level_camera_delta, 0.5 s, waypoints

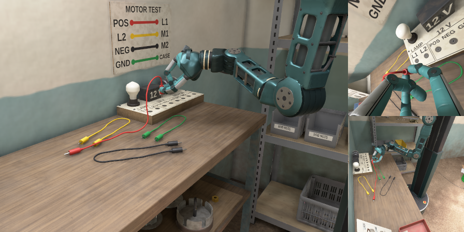R -36 230 919, -76 63 15, 63 77 -9, 21, tips 0 29 104, 12 7 149, -11 7 149. Base. Camera 359, 0 34 94, 100 -1 0

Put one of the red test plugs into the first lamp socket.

R468515513498501501485t500500500i482489487m518489487 B500500500
